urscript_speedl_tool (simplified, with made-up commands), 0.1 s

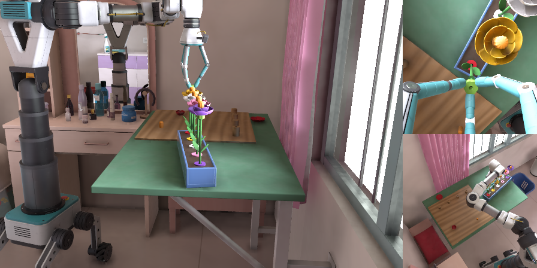R -33 225 1402, 0 100 0, -99 0 -11, 16, tips 0 -13 199, 13 8 199, -12 8 199. Base. Camera 1253, 0 28 96, 100 -2 0

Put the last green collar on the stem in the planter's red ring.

speedl(in_tool([0.003, 0.004, 0.020, 0.00, 0.00, 0.00]), a=5)
rq_move(254)
set_thumb([0.000, 0.000, 0.000])
set_index([0.000, 0.000, 0.000])
set_middle([0.000, 0.000, 0.000])
set_base([0.000, 0.000, 0.00])
